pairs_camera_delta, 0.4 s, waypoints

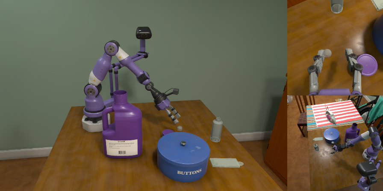R 163 112 1014, 65 76 9, -31 37 -87, 46. Camera 579, 0 -92 -39

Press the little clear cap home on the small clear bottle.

position x=+2 y=+9 z=+33 rotation rx=-0.7 ry=-1.3 rz=-4.0
